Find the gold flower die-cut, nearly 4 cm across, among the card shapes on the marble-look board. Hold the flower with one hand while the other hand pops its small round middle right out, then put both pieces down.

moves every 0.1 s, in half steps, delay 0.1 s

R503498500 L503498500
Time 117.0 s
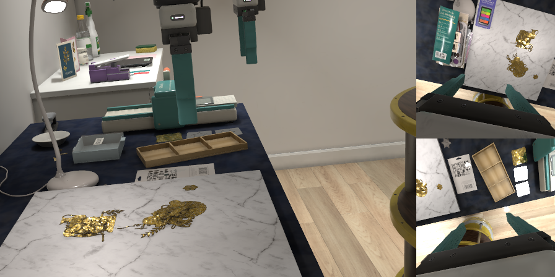C516 R523551590500600500496500600110e598437579 L491546455500600500496500600110e576454461

Le494506491
Le498510476
Le497512466
Le499514464
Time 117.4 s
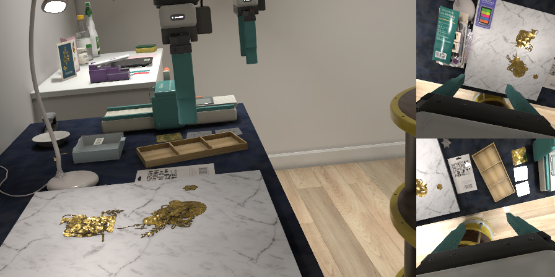C516 R524551590500600500496500600110e599437579 L491546455500600500497500600110e576454459

Le497516463
Le497518463
Le496520465
Le496520465
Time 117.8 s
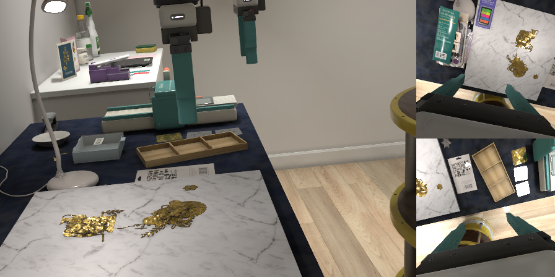C516 R524551590500600500496500600110e599437579 L491546455500600500496500600110e577456451

Re496504512
Re498508526
Re500510534
Re501512536
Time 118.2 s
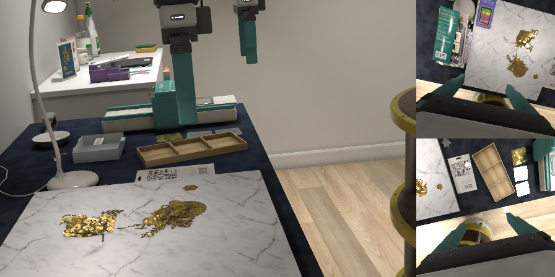C516 R524551590500600500496500600110e599437582 L491546455500600500496500600110e577458446

Re500512537
Re500514537
Re499516539
Re500518542
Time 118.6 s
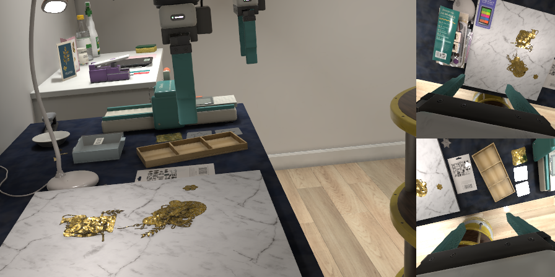C516 R524551590500600500496500600110e601439589 L491546455500600500497500600110e577458446

Re500520542
Re500522544
Re499524546
Re498528548
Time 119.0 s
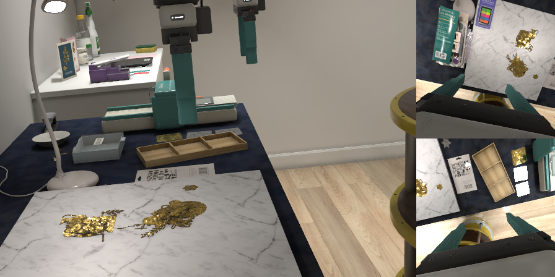C516 R524551590500600500496500600110e602443598 L491546455500600500497500600110e577458446

Re498532550
R503500500e496536554
Re495542555
Re493546557
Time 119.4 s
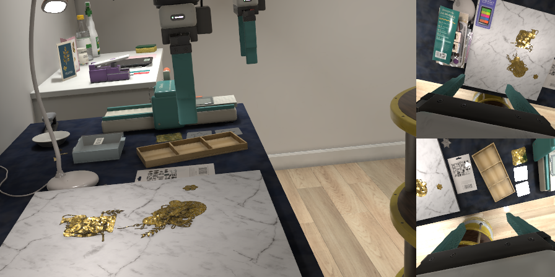C516 R524551590500600500496500600110e603448609 L491546455500600500497500600110e577458446

Re493552557
Re491558557
Re487564555
Re486568554
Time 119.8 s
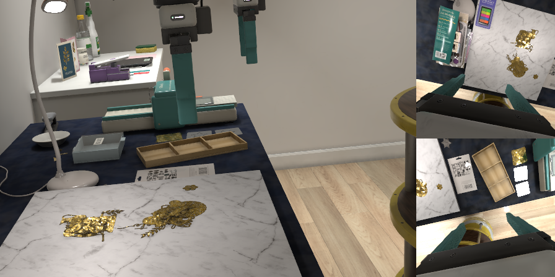C516 R524551590500600500497500600110e603459621 L491546455500600500497500600110e577458446

Re484574550
R496502492500500503460e480562535 L507504507495506506460
R490510480499500504460e476536512 L515512523485514514460
R482516467501500506460e470516493 L524518542480520518460
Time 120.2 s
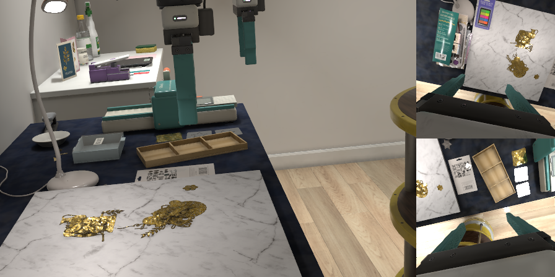C516 R523552589499600500497500600110e601473631 L491547456497600497500503600110e578457446

R473522458501500506500 L530524554478524521460
R470524453500500507500 L531528559478524521460
R469524451499500509460 L533530561478524521460e521470542
R471524452500500507460 L533530561478524521460e514476545
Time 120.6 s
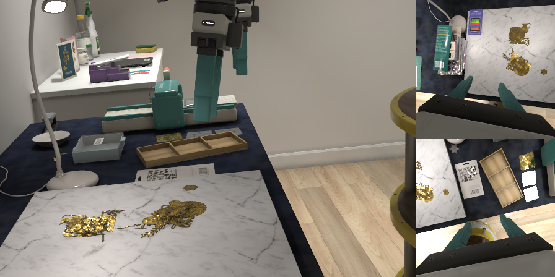C516 R517557580495600500497500600070e594475629 L497553468480596482515521597069e585448455

R471526452500500507460 L533530561478524521460
R470526453500500507460 L533530561478522521477
R470526453500500507460e457524481 L533530561478522521500
R468526452499498509460 L534532559478524521500
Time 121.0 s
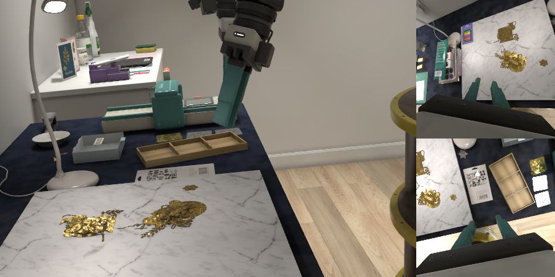C516 R509563570490599500497500600045e585478624 L504560482461588472527540588029e588442466

R470528453499500509479 L533534561479524519500
R470526453500500507500 L531532559478522521500
R470528453500500507500 L529532558478522521500
R471530454500500507500e460528473 L529534558479524522500
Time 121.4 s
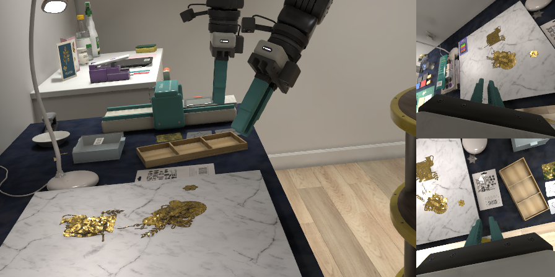C516 R502570560485599499496500600013e576482619 L511568495443575466534559574013e586443480

R471530454500500507500e462530475 L531534559479524522500
R470530456500500507500e462528470 L531536559478524521500
R470530456500500507500e463526469 L529536558478524521500e450566582
R470532456500500507500e465528470 L529536558479524522500
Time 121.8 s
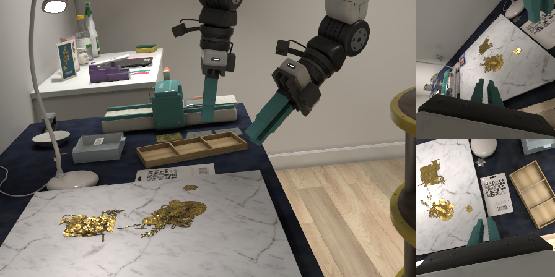C516 R495577550480598499497500600013e568487614 L517576508426559467535575556013e577452496

R469534458500500507500e466528468 L529538558479524522500
R471536459499500509500e468530469 L528540557478522521500
R472536460500500510500e469532471 L527542554478522521500e476600591
R501498498500500500500 L501498498500500500500e498502499
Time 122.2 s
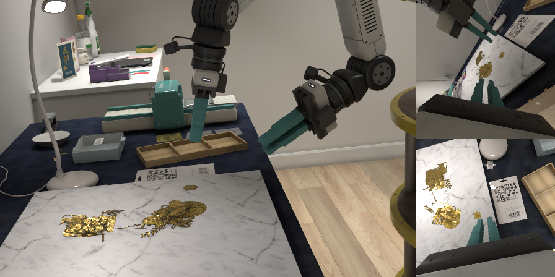C516 R488585541475597499497500600013e561493607 L523585521413542473531588537013e570469517

hold
hold
R503500500
hold
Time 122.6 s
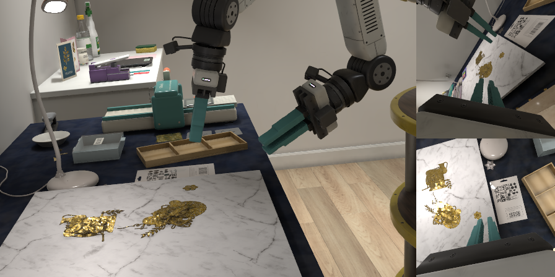C516 R489584542476597499497500600013e561494607 L523583519414544472531586539013e570469517

L502498497
Re499480487
Re503452472
Re504440461
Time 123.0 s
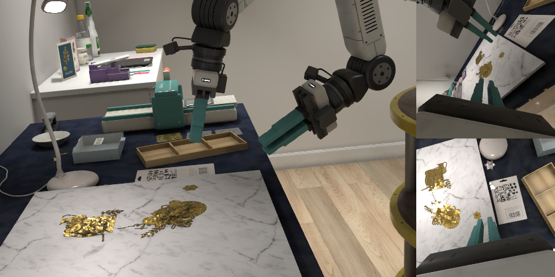C516 R489584542476597499497500600013e561492606 L523583519415544472532586539013e570469517

Re504442456
Re506446455
Re505450452
Re505456452
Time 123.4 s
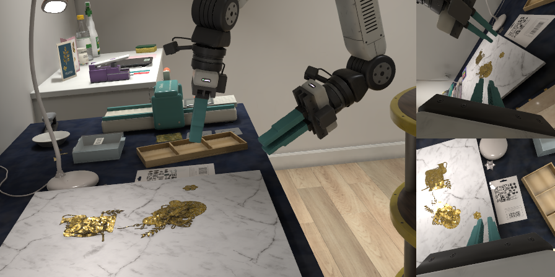C516 R489584542476597499497500600013e563478597 L523583519415544472532586539013e570469517

R504496508492504504500e514470488 L496496492507496497500
R507496525480510508500e527484534 L488490482515490493500
R509496541473514510500e539494563 L480486473519486491500
R514494549470514511500 L472484470520486490500
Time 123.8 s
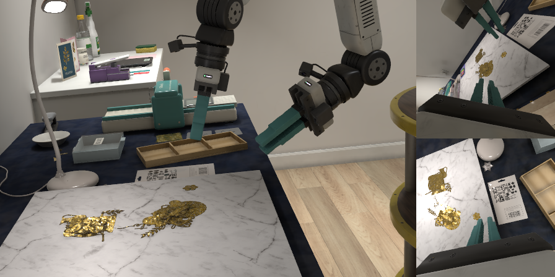C516 R489584546472595491502510599013e567470595 L521582517417549471532582547013e570466513

R518494553470514511500 L466486473520486490500
R524498552472514512500 L459490478520484490500
R533500546472512512500 L456494486520484490500
R539502541472512512500 L455498494521486491500
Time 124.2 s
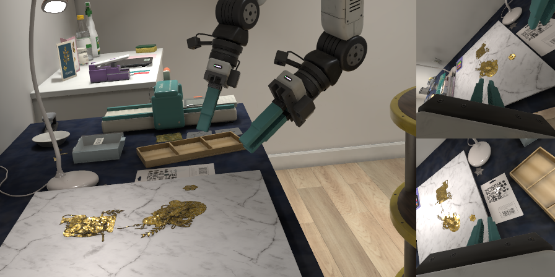C516 R494583558462589474510531594013e578469610 L512580512425559470532572562013e571459500

R547506531470514511500 L456500503520486492500
R553510516470514511500 L455504507519486491500
R556514501472514512500 L457506511520486490500
R557514487472512512500 L459510515521486491500
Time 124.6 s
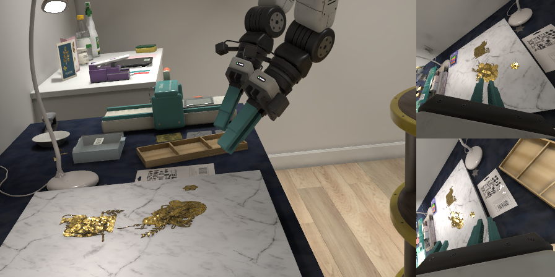C516 R504585564451578461516552584013e589469621 L502581513433568471529560575013e570458493

R554514477470512511500 L463514517521486491500
R552516473470514511500 L465514521520486490500
R546518467472514512500 L466514523519486491500
R543518462472514512500 L468518524520486492500
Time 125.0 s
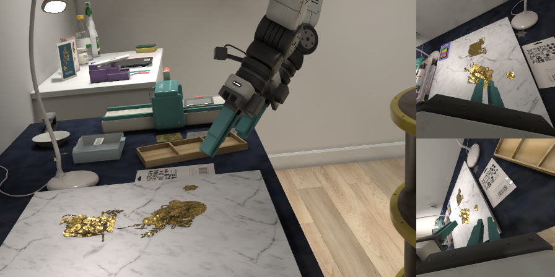C516 R515589559441564451519570568013e589467619 L493584518442577475524545586013e567462490

R541518461472514512500 L471520523521486491500
R538518458471514513500 L472522524520486490500
R533520455469514512500 L474524526520486490500
R530520452470514511500e475612534 L476526527521486491500
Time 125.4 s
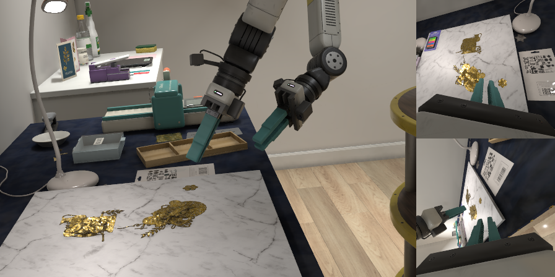C516 R523593550430546446518585549013e585482627 L487589523450585481516531594013e562468489

R529520450472514512500 L478526526520486492500
R526522450472514512500 L481526526519486491500
R521520454472514512500 L484526525520486490500
R515516459472512512500 L488524521521486491500
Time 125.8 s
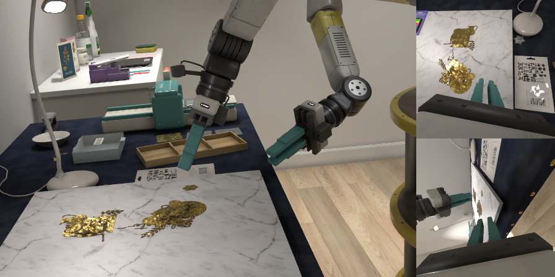C516 R529598540421528445515595528013e581509634 L482595530458590489507516599013e557476487

R510512465472512512500 L492518514520486492500
R508510476472514512500 L496512512520486492500
R506506485480510508500 L499508504515490493500
hold
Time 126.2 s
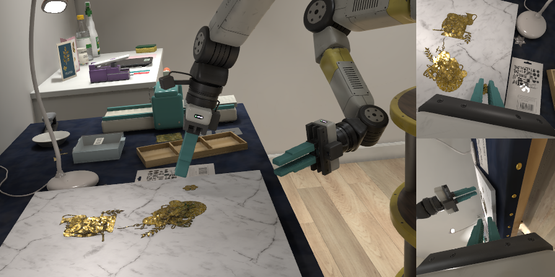C516 R531601534414510450509599506013e582536636 L480599533465594498497501600013e554482483

R501498498499500502500 L501498498
L503498500500500500500
hold
L503510500
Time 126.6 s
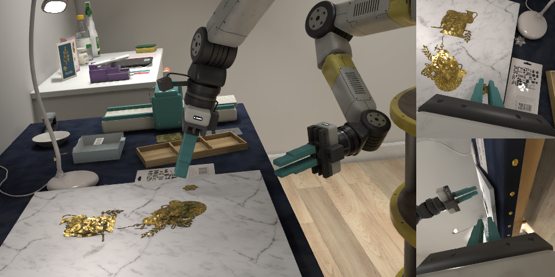C516 R530601533414509450507600504013e583540635 L480599533466594499496500600013e553483482

L504526501
L504532501
L503526500
L501516498
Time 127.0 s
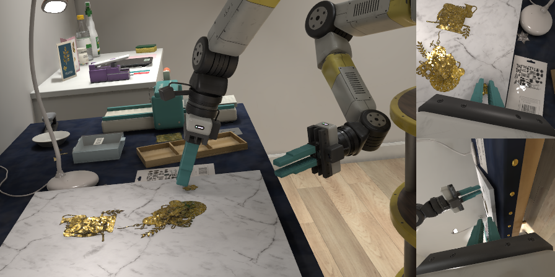C516 R530601533414509450508600504013e583540635 L480604533466594499496500600013e552486484

L501510498
L504504498
L507504497
L511504498
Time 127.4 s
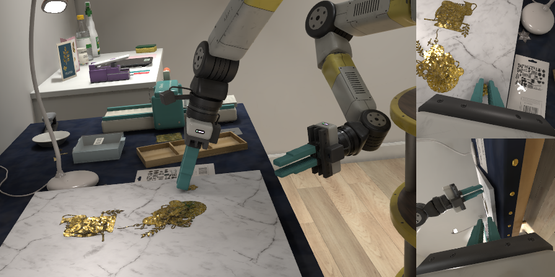C516 R531601533414509450508600504013e583540635 L480606533466594499496500600013e552487484

L516504499
L518504498e498504496
L520504500
L518504498
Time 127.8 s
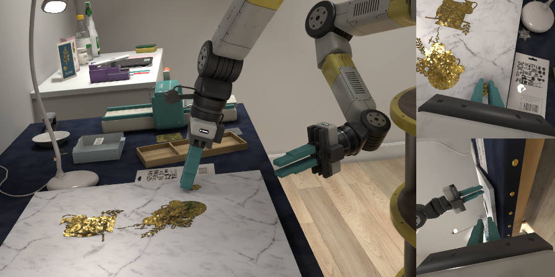C516 R530601533414509450508600505013e583540635 L482606534465594499496500600013e552486484

L518504498
L517504500
L517504500
L518504498
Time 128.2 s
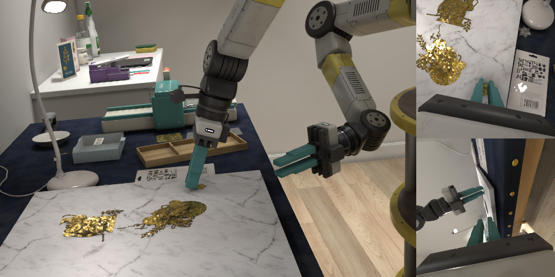C516 R530601533414509450508600505013e583540635 L485606534465594499496500600014e553484485

L518504498
L517504500
L517504500
L518504498
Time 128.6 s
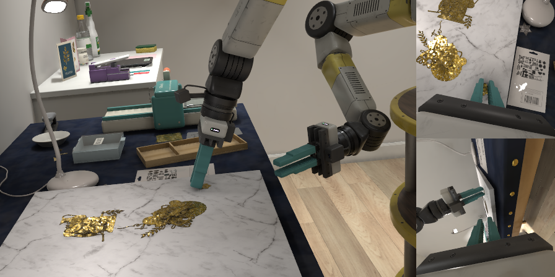C516 R530601533414509450508600505013e583540635 L488606534465594499496500600014e554482485

L518504498
L518504498
L518504498
L518504498
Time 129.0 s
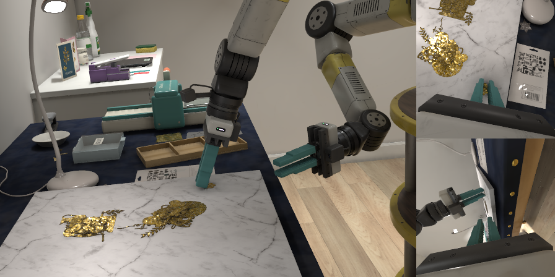C516 R530601533414509450508600504013e583540635 L490606534465594499496500600013e554481486

L518504498
L516504499
L517504500
L518504498
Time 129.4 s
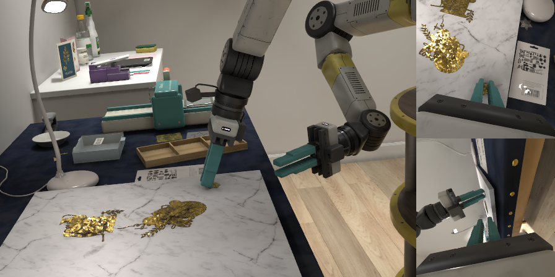C516 R530601533414509450508600505013e583540635 L493606534465594499496500600013e555479486

L518504498
L517504500
L517504500
L518504498
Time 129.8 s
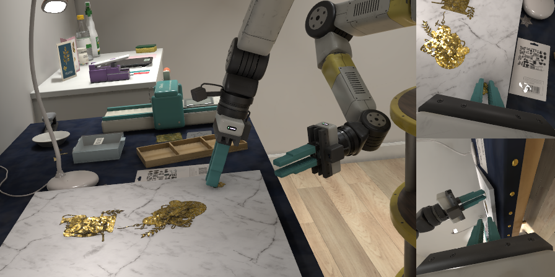C516 R530601533414509450508600505013e583540635 L496606534465594499496500600014e556478487

L517504497
L517504497
L516504499
L517504500
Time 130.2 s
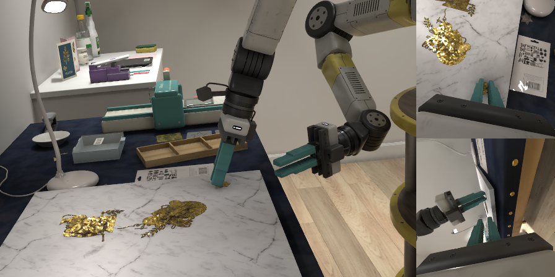C516 R530601533414509450508600505013e583540635 L498606534465594499496500600013e557476488

L517504500
L518504498e498504496
L518504498
L513504499
